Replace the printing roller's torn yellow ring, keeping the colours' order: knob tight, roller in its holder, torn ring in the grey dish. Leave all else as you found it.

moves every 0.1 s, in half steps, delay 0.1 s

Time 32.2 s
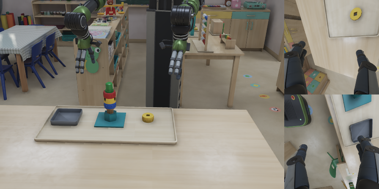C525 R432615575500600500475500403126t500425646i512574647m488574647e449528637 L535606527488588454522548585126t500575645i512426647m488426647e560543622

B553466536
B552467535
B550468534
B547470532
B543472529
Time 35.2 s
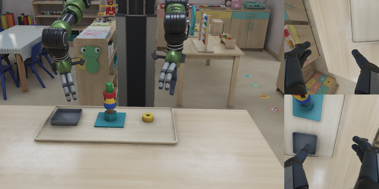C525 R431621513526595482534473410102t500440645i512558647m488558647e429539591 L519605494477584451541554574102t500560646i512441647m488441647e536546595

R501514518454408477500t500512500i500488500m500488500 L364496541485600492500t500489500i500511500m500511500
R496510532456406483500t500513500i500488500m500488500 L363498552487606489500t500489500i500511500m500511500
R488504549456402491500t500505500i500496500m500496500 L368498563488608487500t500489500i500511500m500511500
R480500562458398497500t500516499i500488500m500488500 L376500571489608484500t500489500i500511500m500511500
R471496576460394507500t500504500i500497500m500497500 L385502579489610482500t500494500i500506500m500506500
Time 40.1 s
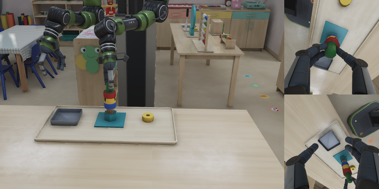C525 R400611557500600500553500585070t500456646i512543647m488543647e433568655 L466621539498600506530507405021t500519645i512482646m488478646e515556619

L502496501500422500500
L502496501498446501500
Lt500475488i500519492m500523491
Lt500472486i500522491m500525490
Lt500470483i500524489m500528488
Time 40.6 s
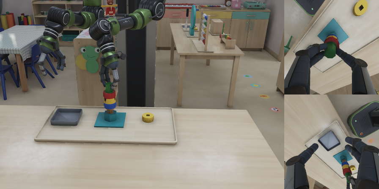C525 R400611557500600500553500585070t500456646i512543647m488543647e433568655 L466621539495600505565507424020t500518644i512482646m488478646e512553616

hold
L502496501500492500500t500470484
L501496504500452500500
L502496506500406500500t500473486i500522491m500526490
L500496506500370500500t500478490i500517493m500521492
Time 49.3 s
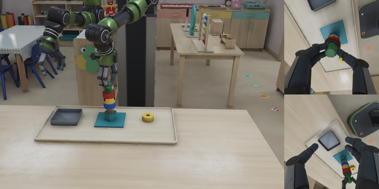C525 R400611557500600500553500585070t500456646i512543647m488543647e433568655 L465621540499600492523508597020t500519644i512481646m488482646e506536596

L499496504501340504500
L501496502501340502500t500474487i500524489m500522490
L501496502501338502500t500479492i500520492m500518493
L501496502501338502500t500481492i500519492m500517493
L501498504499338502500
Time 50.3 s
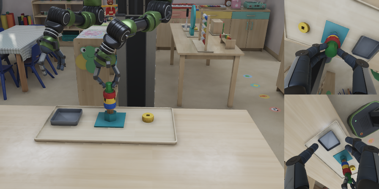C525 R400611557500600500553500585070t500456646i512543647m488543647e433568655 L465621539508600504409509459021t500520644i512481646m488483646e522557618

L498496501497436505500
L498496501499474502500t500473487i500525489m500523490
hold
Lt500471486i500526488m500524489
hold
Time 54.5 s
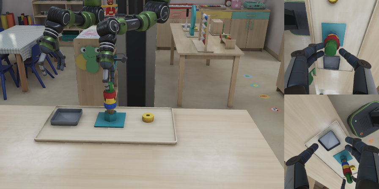C525 R400611557500600500553500585070t500456646i512543647m488543647e433568655 L464621539501600507493507400037t500528646i512473646m488473646e518558621

Lt500495500i500504500m500504500
L503498503500496500500t500495500i500504500m500504500
L503498503500496500500t500495500i500504500m500504500
L501498502500494500500t500495500i500504500m500504500
L502498501500488500500t500500499i500499500m500504500
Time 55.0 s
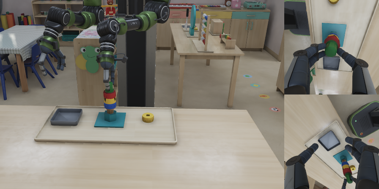C525 R400611557500600500553500585070t500456646i512543647m488543647e433568655 L465621539501600507495507400025t500521646i512478647m488479646e518558622

L502498501500472500500t500498499i500501500m500500501
L503498503500432500500t500486494i500510497m500509497
L503498503500390500500t500473488i500520493m500518493
L505498503500358500500t500467482i500527488m500525488
L502496501498344501500t500470484
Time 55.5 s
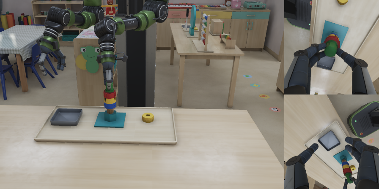C525 R400611557500600500553500585070t500456646i512543647m488543647e433568655 L465621540498600507534508406021t500517644i512478647m488481646e514555618

L502496501498340499500i500528488
L503496503498340499500
L503496503499338498500
L505496505500338500500
L503496503500338500500
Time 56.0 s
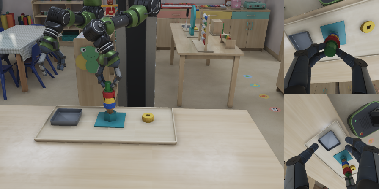C525 R400611557500600500553500585070t500456646i512543647m488543647e433568655 L465621540493600500599507489020t500517644i512478646m488481646e504543606

L504496505502340499500
L501496504502340499500
L501496504502338501500
L501496504501338502500
L501496504501338502500
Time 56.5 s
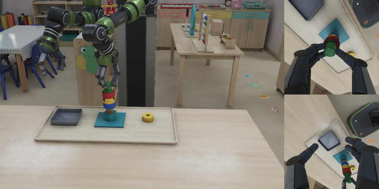C525 R400611557500600500553500585070t500456646i512543647m488543647e433568655 L465621540497600493554507584020t500517644i512478646m488481646e504535596

L501496504501338502500
L499496502499338504500
L499496502499338504500
L499496502499338504500
L501496502501338502500
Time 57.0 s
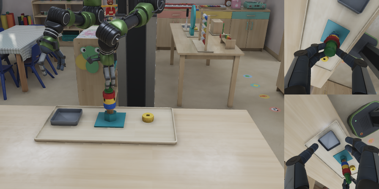C525 R400611557500600500553500585070t500456646i512543647m488543647e433568655 L465621540505600493448508585020t500517644i512478646m488481646e515546603

L501496502501338502500t500472486m500524489
L501496502499338502500
L501496502499338502500
L501496502499340502500
L500496500499350502500
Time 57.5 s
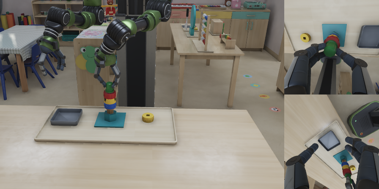C525 R400611557500600500553500585070t500456646i512543647m488543647e433568655 L465621539508600501401509489020t500517644i512478646m488481646e522557617

L498496501497390503500
L498496501497436503500
hold
hold
hold
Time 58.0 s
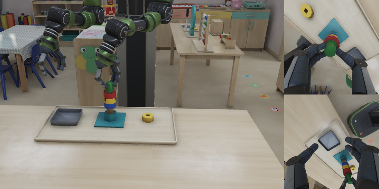C525 R400611557500600500553500585070t500456646i512543647m488543647e433568655 L464621539505600504424507435020t500517644i512478646m488482646e522559621

hold
Lt500484493i500516494m500514495
L502498501500504500500t500498500i500502500m500501500
L502498501500514500500t500501500i500499500m500499500
L503498503500532500500t500502500i500497500m500497500
L502498506500570500500t500503500i500497500m500497500
L502498506500608500500t500506500i500495500m500495500
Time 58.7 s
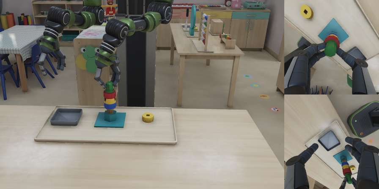C525 R400611557500600500553500585070t500456646i512543647m488543647e433568655 L464621539506600504418507443026t500520645i512476647m488479646e522558620

L501498504500638500500t500507500m500495500
L501498502501652502500i500499500
L501498502501660502500
L501498502501662502500
L501496504501662502500t500501501
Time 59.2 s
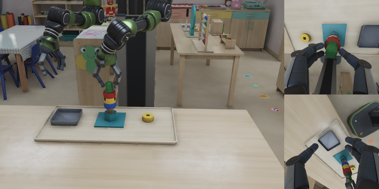C525 R400611557500600500553500585070t500456646i512543647m488543647e433568655 L465621540508600497406508534037t500527645i512473647m488474646e519552609

L501496504502660501500
L502496506502660499500
L504496505502660499500
L504496505502662499500
L503496503502662499500
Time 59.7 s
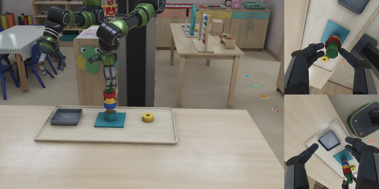C525 R400611557500600500553500585070t500456646i512543647m488543647e433568655 L465621540501600491490509599038t500528646i512473647m488474646e509539598

L504496505501662498500
L504496505501660498500
L503496503501660498500
L505498503501660498500
L504498501499662498500
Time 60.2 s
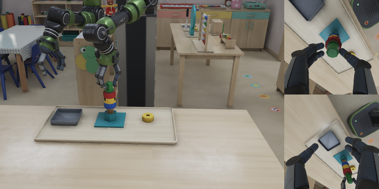C525 R400611557500600500553500585070t500456646i512543647m488543647e433568655 L465621540493600496585508552038t500528646i512473647m488474646e503538600

L504498501499662498500
L504498501499662498500
L504498501499660498500
L502498501498660499500
L502498501498660499500
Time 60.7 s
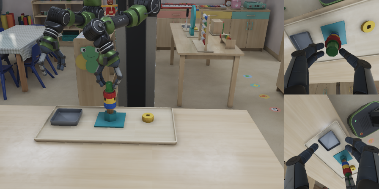C525 R400611557500600500553500585070t500456646i512543647m488543647e433568655 L465621539493600505584508446038t500528646i512473647m488474646e509550613

L502498501498662499500
L502498501498656499500
L502496499496616501500
L502496499496566501500
hold
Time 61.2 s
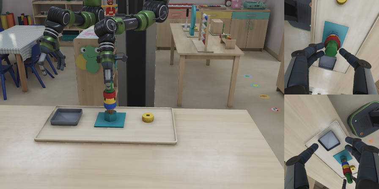C525 R400611557500600500553500585070t500456646i512543647m488543647e433568655 L465620539500600507499507400038t500528646i512473647m488474646e518557621

hold
L502500501
hold
Lt500494500i500505500m500504501
hold
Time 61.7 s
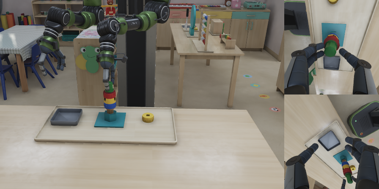C525 R400611557500600500553500585070t500456646i512543647m488543647e433568655 L465620539501600507493507400036t500527646i512474647m488474646e519558622

L503498503500498500500t500494500i500505500m500505500
L501498502500496500500t500494500i500505500m500506500
L501498502t500494500i500505500m500506500
L501498502500496500500t500499500i500501500m500506500
L502498501500492500500t500494497i500505498m500504498
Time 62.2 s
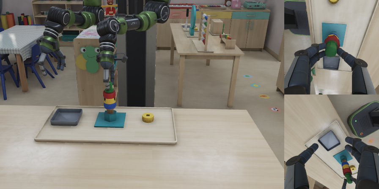C525 R400611557500600500553500585070t500456646i512543647m488543647e433568655 L465620539501600507495507400024t500521646i512478647m488480647e518558621

L502500501500484500500t500481492i500515495m500513495
L503500503500458500500t500470484i500523490m500522490
L503498503500414500500t500467482i500526489m500525489
L503498503500376500500t500469483
L503496503500352500500m500525489
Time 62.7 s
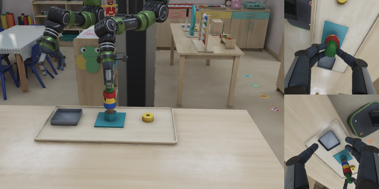C525 R400611557500600500553500585070t500456646i512543647m488543647e433568655 L465621539498600507532508406020t500518644i512480646m488481646e515555619

L503496503498342501500t500470484
L503496503498338499500
L503496503499338498500
L503496503501338498500
L504496505502338499500
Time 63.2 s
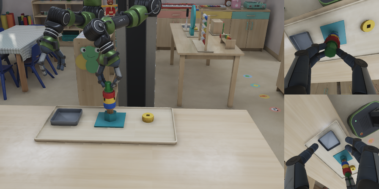C525 R400611557500600500553500585070t500456646i512543647m488543647e433568655 L465621539492600500599508486020t500518644i512480646m488481646e505545607

L504496505502338499500
L502496506502338499500
L502496506502338499500
L502496506502338501500
L501496504501338502500
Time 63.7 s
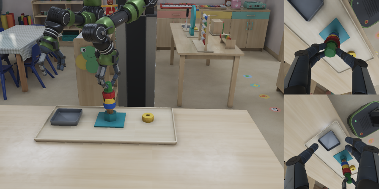C525 R400611557500600500553500585070t500456646i512543647m488543647e433568655 L465621540497600493555508583020t500518644i512479646m488481646e504535596

L499496504501338504500
L499496504501338504500t500471485i500527488m500526488
L499496504501338504500
L499496502501338504500
L499496502501338502500
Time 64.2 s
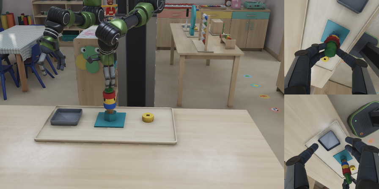C525 R400611557500600500553500585070t500456646i512543647m488543647e433568655 L465620540505600493449508586020t500518644i512480646m488481646e513545602

L501496502499338502500
L501496502499338502500
L501496502499338502500
L501496502499340502500
L501496502499344502500
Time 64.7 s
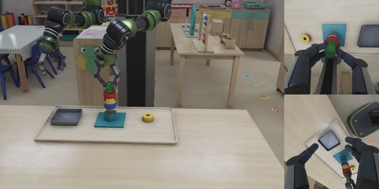C525 R400611557500600500553500585070t500456646i512543647m488543647e433568655 L465620539509600501401509491020t500518644i512480646m488481646e521556615

L500496500497364503500
L498496501497408503500
hold
hold
hold
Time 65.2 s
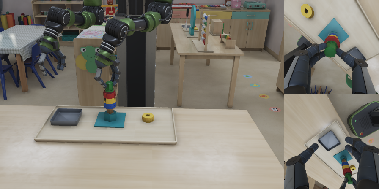C525 R400611557500600500553500585070t500456646i512543647m488543647e433568655 L464620539506600505424507435020t500518644i512480646m488481646e522558621

hold
Lt500475488i500523490m500523490
L502498501500504500500t500489496i500510497m500510497
L502498501498514501500t500501500i500499500m500499500
L502498501500532500500t500502500i500498500m500498500
L503498503500568500500t500502500i500497500m500497500
L502498506500608500500t500503500i500497500m500496500
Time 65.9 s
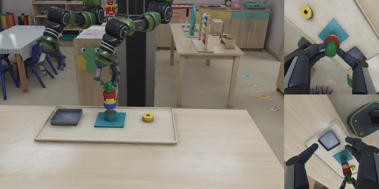C525 R400611557500600500553500585070t500456646i512543647m488543647e433568655 L464620539506600504418507443025t500521645i512477647m488479647e522558620

L502498506500638500500t500506500i500495500m500494500
L499498504501654502500t500506500i500497500
L501498502501658502500m500497500
L501498502502660501500
L501498504502662501500t500501501
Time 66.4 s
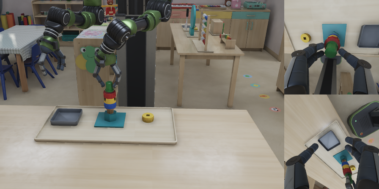C525 R400611557500600500553500585070t500456646i512543647m488543647e433568655 L465620540508600497406509534037t500527645i512473647m488473647e518552609

L501496504502662501500
L502496506502662501500
L504496505502660499500
L504496505502660499500
L505496505502660499500
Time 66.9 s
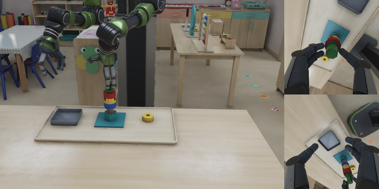C525 R400611557500600500553500585070t500456646i512543647m488543647e433568655 L465621540501600492490508599038t500528646i512473647m488473647e509539598

L503496503502662499500
L503496503501662498500
L503496503501662498500
L505496503501660498500
L505498503499660498500
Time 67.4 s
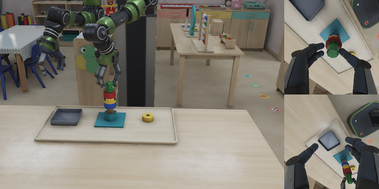C525 R400611557500600500553500585070t500456646i512543647m488543647e433568655 L465620539493600496585508552038t500528646i512473647m488473647e503538600

L504498501499660498500
L504498501499662498500
L504498501499662498500
L502498501498662499500
L502498501498660499500
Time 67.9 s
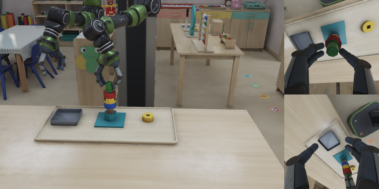C525 R400611557500600500553500585070t500456646i512543647m488543647e433568655 L465620539493600505584508446038t500528646i512473647m488473647e509550613

L502498501498660499500
L502498501498654499500
L502498499496616501500
L502496499496568501500
hold
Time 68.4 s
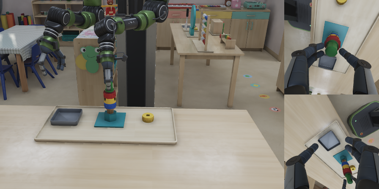C525 R400611557500600500553500585070t500456646i512543647m488543647e433568655 L465620539501600507499507400038t500528646i512473647m488473647e518557621

hold
hold
hold
L502500501500498500500t500494500i500505500m500505500
hold
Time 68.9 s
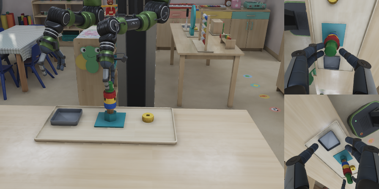C525 R400611557500600500553500585070t500456646i512543647m488543647e433568655 L465620539501600507492507401036t500527646i512474647m488474647e518558622

L502498501500496500500t500494500i500505500m500505500
L502498501500496500500t500494500i500505500m500505500
L501498504500496500500t500494500i500505500m500505500
L501498504500494500500t500499500i500501500m500505500
L503498503500486500500t500497499i500502499m500501500
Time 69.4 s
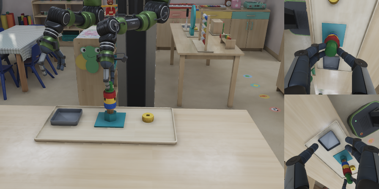C525 R400611557500600500553500585070t500456646i512543647m488543647e433568655 L465620539501600507495507400024t500521646i512478647m488480647e518558621

L502500501500472500500t500485494i500512496m500510496
L503500503501432502500t500473487i500521492m500519492
L503498503501392502500t500466481i500527488m500526488
L505498503500358500500t500468482i500527488m500525489
L502496501499344498500
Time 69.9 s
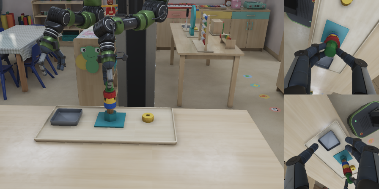C525 R400611557500600500553500585070t500456646i512543647m488543647e433568655 L465620540496600507544508410020t500517644i512479647m488481646e514555618

L502496501498340499500t500470484i500528488
L503496503498338499500
L503496503499338498500
L505496505502338499500
L504496505502340499500
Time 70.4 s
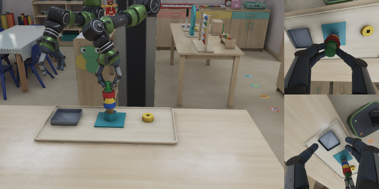C525 R400611557500600500553500585070t500456646i512543647m488543647e433568655 L465620540492600499600508500020t500517644i512479647m488481646e504543606

L504496505502340499500
L501496504502338499500
L501496504502338501500
L501496504501338502500
L501498504501338502500
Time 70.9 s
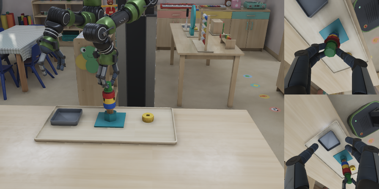C525 R400611557500600500553500585070t500456646i512543647m488543647e433568655 L465620540498600493544508589020t500517644i512479647m488481646e505535596

L501498504501338502500
L499498504501338504500
L499498502501338504500
L499496502499338504500
L501496502499338502500
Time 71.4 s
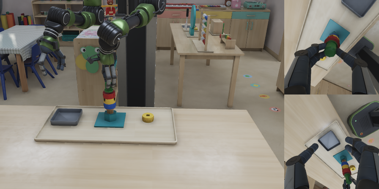C525 R400611557500600500553500585070t500456646i512543647m488543647e433568655 L465620539505600494439508578020t500517644i512479647m488481646e515546603

L501498502499338502500
L501498502499338502500
L501498502499340502500
L501498502499342502500
L501496502499350504500
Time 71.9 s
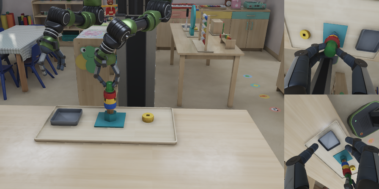C525 R400611557500600500553500585070t500456646i512543647m488543647e433568655 L465620539509600502403509479020t500517644i512479647m488481646e521556617

L500490500497388505500
L498484501497436503500t500471485m500526488
L498478501
L501478504
L503480503
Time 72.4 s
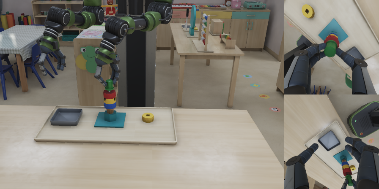C525 R400611557500600500553500585070t500456646i512543647m488543647e433568655 L464617539505600504424507435020t500517644i512479647m488482646e522559621

L503484503t500473486m500523490
Lt500478491i500523491m500518493
Lt500480492i500522492m500517493
hold
Lt500479491
